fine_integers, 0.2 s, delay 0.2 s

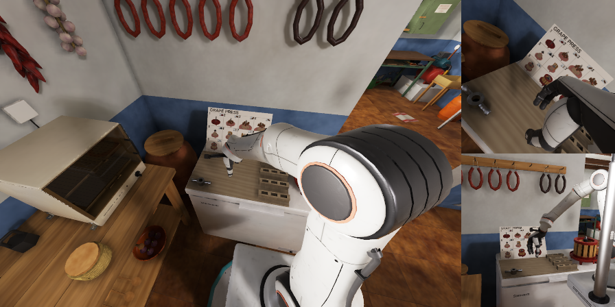R 529 283 981, -5 -1 -100, 97 22 -6, 62, tips 21 24 176, 34 108 178, 9 108 178, -14 57 94, -31 56 84. Base. Head 12 46. Camera 20 174 1636, 68 14 -72, 20 -98 0
52858,28315,98082,-19341,-24311,683,6233,2088,2442,17635,3377,10774,17814,916,10835,17769,-1413,5708,9351,-3076,5595,8404,0,0,0,2047,8058

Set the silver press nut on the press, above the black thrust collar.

49422,38152,95339,-20998,-23150,215,6248,2089,2450,17636,3361,10802,17778,914,10839,17765,-1415,5779,9305,-3019,5599,8383,2,0,-1,2036,8056
